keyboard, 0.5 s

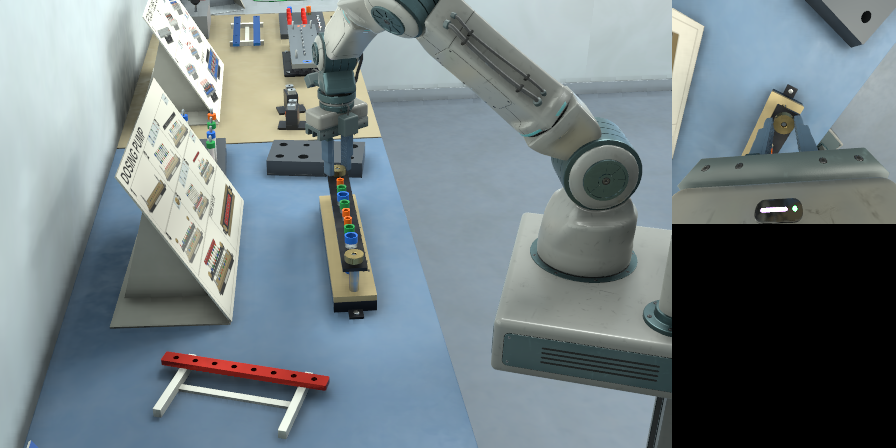R -6 742 1589, 0 100 1, 80 -1 60, 29. Base. Camera 844, -1 48 88, 100 1 0

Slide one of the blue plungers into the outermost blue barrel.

> r15 z15
